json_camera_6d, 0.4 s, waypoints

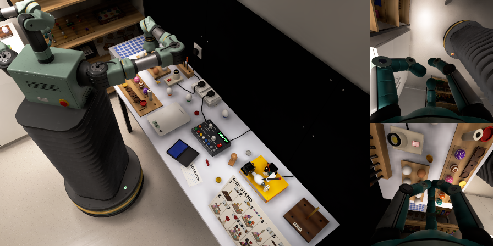R -193 -383 1706, 1 58 82, -96 23 -15, 0, tips 0 -8 146, 6 4 147, -7 4 147. L -813 -475 1693, 1 58 81, 98 15 -12, 10, tips 0 0 147, 16 -10 109, -16 -10 108. Base. Camera 1362, 0 -58 -81
{"right": {"position": [-0.193, -0.383, 1.706], "rotation": [0.273, 0.786, -0.555, -0.962, 0.226, -0.153], "gripper": 0.000, "thumb": [0.000, -0.008, 0.146], "index": [0.006, 0.004, 0.147], "middle": [-0.007, 0.004, 0.147]}, "left": {"position": [-0.813, -0.475, 1.693], "rotation": [0.193, -0.798, 0.571, 0.981, 0.153, -0.118], "gripper": 0.010, "thumb": [0.000, 0.000, 0.147], "index": [0.016, -0.010, 0.109], "middle": [-0.016, -0.010, 0.108]}, "base": [0.000, 0.000, 0.000]}

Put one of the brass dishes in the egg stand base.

{"right": {"position": [-0.188, -0.327, 1.758], "rotation": [0.691, 0.620, -0.373, -0.716, 0.658, -0.232], "gripper": 0.031, "thumb": [0.000, -0.024, 0.146], "index": [0.020, 0.012, 0.147], "middle": [-0.021, 0.011, 0.146]}, "left": {"position": [-0.813, -0.475, 1.693], "rotation": [0.193, -0.798, 0.571, 0.981, 0.153, -0.118], "gripper": 0.010, "thumb": [0.000, 0.000, 0.147], "index": [0.016, -0.010, 0.108], "middle": [-0.017, -0.010, 0.108]}, "base": [0.000, 0.000, 0.000]}
